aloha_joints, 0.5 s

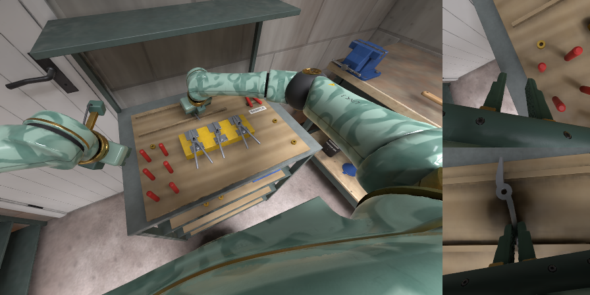R joints 85 21 -89 75 78 -73 69, 654 -90 32, 45 11 -89, 22 -97 0, 7. L joints 109 44 -108 131 85 -94 85, 473 168 121, 50 3 -87, -51 -80 -32, 30. Torso joints 280. Base. Camera 156 -25 483, 52 -20 -83, -36 -93 0
[1.902, 0.773, -1.888, 2.293, 1.478, -1.641, 1.476, 0.27, 1.487, 0.373, -1.562, 1.317, 1.358, -1.277, 1.201, 0.06, 0.280, 0.000, 0.000, 0.000]

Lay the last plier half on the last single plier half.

[1.903, 0.771, -1.888, 2.294, 1.479, -1.643, 1.477, 0.27, 1.540, 0.494, -1.558, 1.576, 1.403, -1.402, 1.354, 0.00, 0.280, 0.000, 0.000, 0.000]
